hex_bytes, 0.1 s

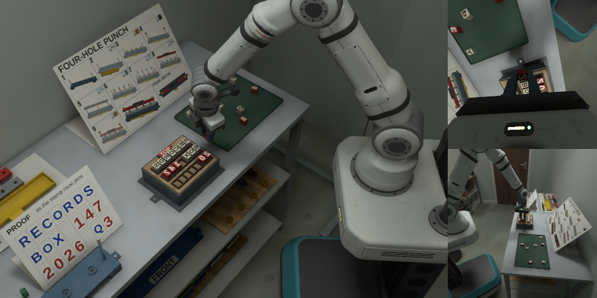R -38 1073 997, 0 99 15, 58 12 -81, 21. Base. Camera 1948, 1 75 66, 100 -1 0

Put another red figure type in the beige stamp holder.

70188C7DA828820705FFF800800800
